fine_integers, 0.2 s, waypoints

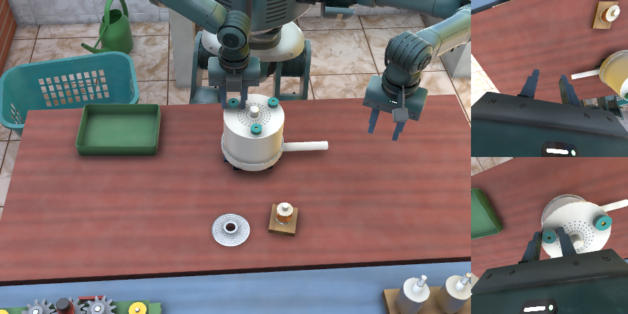R 332 -15 174, -1 0 -100, -12 99 0, 33. L 427 313 226, 0 1 -100, -29 -96 -1, 40. Base. Camera 1194 72 1053, -62 -6 -78, -11 99 1
33202,-1525,17376,1832,-31287,17,3323,42716,31344,22599,-30964,4642,-4,4038,0,0,0

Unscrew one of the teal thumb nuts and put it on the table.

33176,-1592,17407,-6102,-30777,91,3323,42679,31362,22625,-30965,4643,-9,4038,-4,-2,0
